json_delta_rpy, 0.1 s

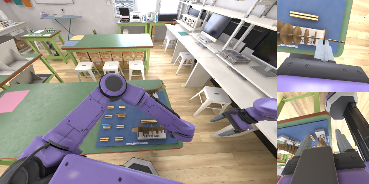R 404 -382 243, -10 41 -91, -97 -24 0, 70. L 377 -125 174, 38 8 -92, 21 -98 0, 3. Base. Camera 127 14 762, 65 13 -75, 20 -98 0

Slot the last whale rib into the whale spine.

{"left": {"grip": 0.00}}
